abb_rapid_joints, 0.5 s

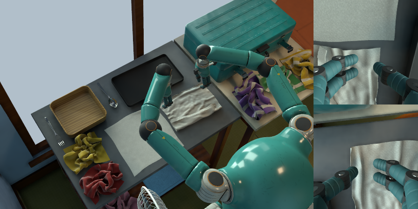R joints 115 45 -73 69 92 -97 -130, 609 -119 841, -7 -5 -100, -100 2 7, 22, tips 0 -20 145, 12 19 147, -12 19 146. L joints 116 45 -75 68 -85 93 48, 613 108 840, -6 0 -100, 100 -2 -6, 22, tips 0 20 146, 12 -19 146, -12 -19 147. Torso joints 351. Base. Camera -211 707 2466, 43 -29 -85, -53 -85 2
T_ROB_R: MoveAbsJ [114.9,44.7,-72.6,68.6,92.4,-96.8,-129.9], vmax, fine, tool0;
T_ROB_R: g_MoveTo 22.3;
T_ROB_R: Set_thumb [0.0,-20.3,145.3];
T_ROB_R: Set_index [11.5,19.3,147.0];
T_ROB_R: Set_middle [-11.5,18.8,146.5];
T_ROB_L: MoveAbsJ [116.1,44.8,-75.1,67.9,-84.6,93.1,47.6], vmax, fine, tool0;
T_ROB_L: g_MoveTo 22.2;
T_ROB_L: Set_thumb [0.0,20.0,145.6];
T_ROB_L: Set_index [11.5,-19.5,146.4];
T_ROB_L: Set_middle [-11.5,-19.1,146.9];
Set_torso [350.9];
Set_base [0.0,0.0,0.0];

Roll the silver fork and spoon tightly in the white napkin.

T_ROB_R: MoveAbsJ [114.3,44.2,-72.8,67.2,90.5,-94.8,-131.0], vmax, fine, tool0;
T_ROB_R: g_MoveTo 21.9;
T_ROB_R: Set_thumb [0.0,-20.5,145.5];
T_ROB_R: Set_index [11.5,19.6,147.2];
T_ROB_R: Set_middle [-11.5,19.2,147.1];
T_ROB_L: MoveAbsJ [115.8,44.5,-75.5,67.4,-86.4,91.2,47.2], vmax, fine, tool0;
T_ROB_L: g_MoveTo 21.9;
T_ROB_L: Set_thumb [0.0,20.8,145.6];
T_ROB_L: Set_index [11.5,-19.5,146.6];
T_ROB_L: Set_middle [-11.5,-19.4,147.1];
Set_base [0.1,0.0,0.0];
